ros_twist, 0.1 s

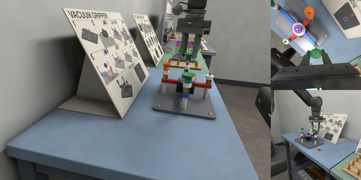R 452 -30 137, 0 0 -100, 84 -54 0, 38. Camera 426 703 257, 27 -89 -36, -95 -31 5

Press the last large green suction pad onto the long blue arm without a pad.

twist: {linear: {x: 0.004, y: -0.002, z: -0.035}, angular: {x: 0.00, y: 0.00, z: 0.00}}
gripper: {position: 0.033}
